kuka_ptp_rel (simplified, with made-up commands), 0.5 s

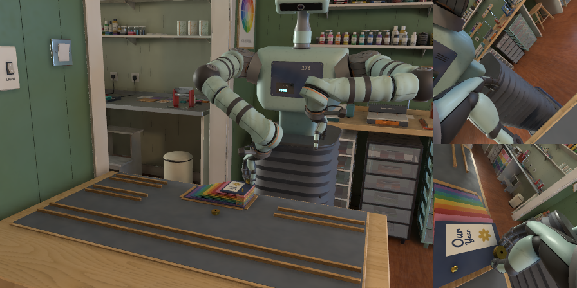R joints 88 22 -101 79 -104 110 -3, 383 -70 850, 0 0 -100, -79 -61 0, 26, tips 13 19 104, 20 58 105, 5 59 105. L joints 77 51 -71 109 160 -117 -68, 329 131 980, -2 -4 -100, 100 1 -2, 81, tips 13 25 94, 18 -104 95, 3 -104 96. Torso joints 278. Base. Camera 1516 287 1267, -89 -38 -24, -39 92 2

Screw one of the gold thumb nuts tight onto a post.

R: PTP_REL {A1 11.13, A2 -5.29, A3 -11.80, A4 15.83, A5 -15.23, A6 -7.45, A7 -24.59}
R: GRIP(28.3)
R: SET_thumb({thumb_x 0.1, thumb_y -1.5, thumb_z 0.0})
L: PTP_REL {A1 0.25, A2 0.11, A3 0.04, A4 0.10, A5 0.24, A6 -0.05, A7 0.11}
SET_torso({t1 -1.5})
